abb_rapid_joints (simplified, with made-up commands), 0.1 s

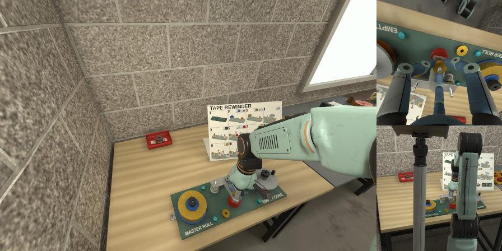R joints 1 5 121 0 44 -90, 364 -3 71, -1 0 -100, 2 100 0, 24, tips 0 -19 146, 18 9 146, -18 10 146. Torso joints 185. Base. Camera 65 204 619, 81 -5 -58, -6 -100 0
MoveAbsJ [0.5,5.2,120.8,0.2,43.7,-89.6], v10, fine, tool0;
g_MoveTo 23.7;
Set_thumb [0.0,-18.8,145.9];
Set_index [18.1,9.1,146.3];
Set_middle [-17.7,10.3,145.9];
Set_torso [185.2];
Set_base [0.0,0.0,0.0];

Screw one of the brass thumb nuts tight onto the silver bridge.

MoveAbsJ [0.2,5.4,120.5,-0.3,43.8,-61.9], v20, fine, tool0;
g_MoveTo 8.6;
Set_thumb [0.0,-5.8,139.6];
Set_index [-2.6,-0.5,135.5];
Set_middle [0.1,0.3,136.3];
